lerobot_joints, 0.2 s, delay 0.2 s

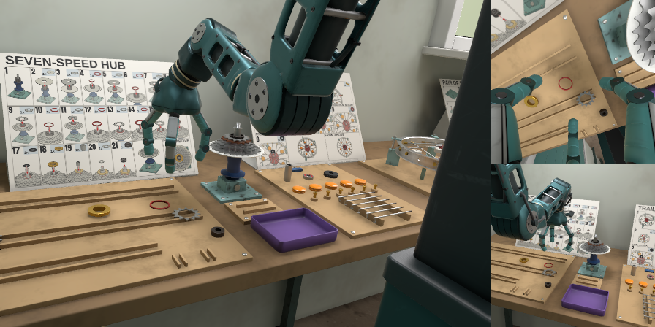R joints 5 17 92 23 -75 145, 530 0 104, 0 0 -100, -86 -51 0, 100, tips 0 -63 153, 48 28 153, -48 28 153. Torso joints 776. Base. Camera -198 317 367, 79 -53 -32, -52 -84 11
{"j1.pos": 5.2, "j2.pos": 16.6, "j3.pos": 91.9, "j4.pos": 22.8, "j5.pos": -75.4, "j6.pos": 145.1, "grip.pos": 67, "thumb_x.pos": 0.0, "thumb_y.pos": -63.0, "thumb_z.pos": 152.8, "index_x.pos": 48.2, "index_y.pos": 27.8, "index_z.pos": 152.7, "middle_x.pos": -48.3, "middle_y.pos": 27.9, "middle_z.pos": 152.7, "t1.pos": 776.3, "forward.pos": 0.0, "left.pos": 0.0, "turn_left.pos": 0.0}

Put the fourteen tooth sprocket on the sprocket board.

{"j1.pos": 9.1, "j2.pos": 20.5, "j3.pos": 97.3, "j4.pos": 23.6, "j5.pos": -85.0, "j6.pos": 146.8, "grip.pos": 45, "thumb_x.pos": 0.0, "thumb_y.pos": -48.4, "thumb_z.pos": 152.8, "index_x.pos": 32.1, "index_y.pos": 18.3, "index_z.pos": 152.7, "middle_x.pos": -32.1, "middle_y.pos": 18.3, "middle_z.pos": 152.7, "t1.pos": 776.3, "forward.pos": 0.0, "left.pos": 0.0, "turn_left.pos": 0.0}
